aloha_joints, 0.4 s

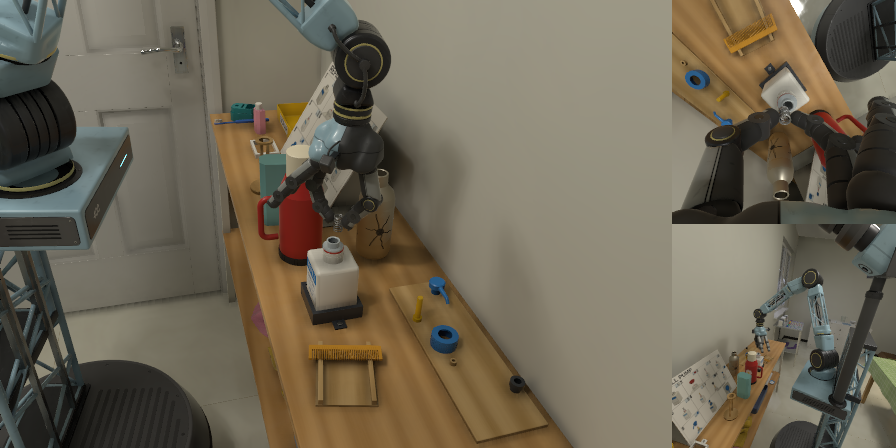R joints 37 23 30 115 -14 49 -149, 599 -112 213, -6 2 -100, -87 49 6, 13, tips 0 -18 176, 30 112 167, 0 18 178, -30 111 167. Torso joints 494. Base. Camera 500 -932 714, 10 84 -53, 100 -9 4
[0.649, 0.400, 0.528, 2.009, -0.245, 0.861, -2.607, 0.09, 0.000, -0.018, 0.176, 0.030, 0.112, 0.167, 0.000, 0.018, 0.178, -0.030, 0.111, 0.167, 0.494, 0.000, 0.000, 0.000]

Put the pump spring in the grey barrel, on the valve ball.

[0.638, 0.411, 0.527, 2.038, -0.250, 0.829, -2.589, 0.00, 0.000, -0.015, 0.175, 0.030, 0.112, 0.167, 0.000, 0.013, 0.176, -0.030, 0.111, 0.168, 0.494, 0.000, 0.000, 0.000]
